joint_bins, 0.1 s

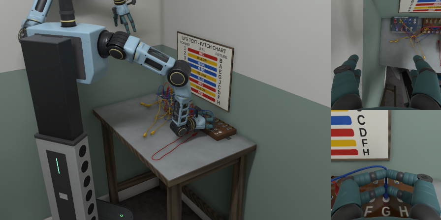R joints 32 68 -112 79 -45 -86 -104, 368 -584 83, 82 -58 -3, -58 -82 0, 0, tips 19 -4 110, 19 6 110, -19 9 109, -19 -9 109. L joints 155 -6 -126 81 -32 71 -64, 445 -61 500, 29 2 -96, -51 -84 -17, 112, tips 19 66 131, 19 -66 131, -19 -66 131, -19 66 131. Torso joints 795. Base. Camera -1132 -926 853, 84 34 -43, 37 -93 -2

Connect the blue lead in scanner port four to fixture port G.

127 126 128 126 128 128 129 0 128 128 128 128 128 128 128 128 128 128 128 128 128 128 128 128 128 128 128 255 128 128 128 128 128 128 128 128 128 128 128 128 128 128 128 128
